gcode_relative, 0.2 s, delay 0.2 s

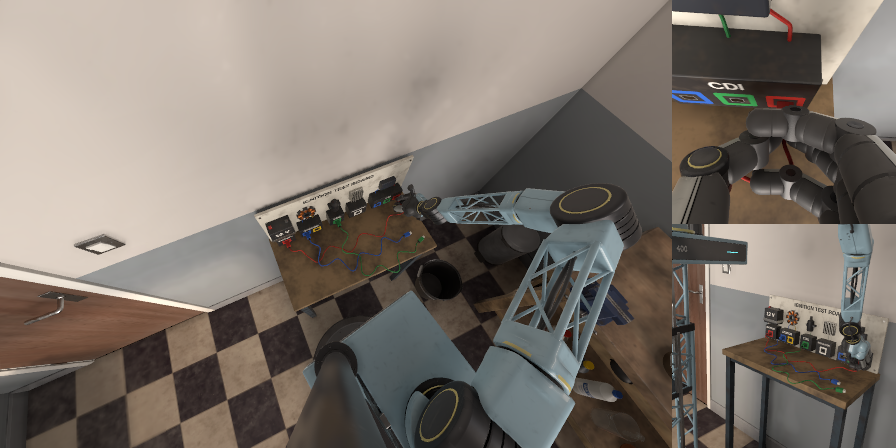R 563 564 59, 10 60 -79, 99 -16 0, 2, tips 0 -14 176, 30 -19 145, 0 11 178, -30 -19 147. Base. Head 56 66. Camera -27 252 1132, 22 34 -91, 83 -55 0

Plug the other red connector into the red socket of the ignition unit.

G91 G1 X0.7 Y-0.6 Z0.1 A0.0 B0.0 C0.0 S0.5
M100 (thumb) 0.0 3.1 -1.0
M100 (middle) 0.0 -5.7 -3.9
M100 (base) -0.1 0.0 -0.1
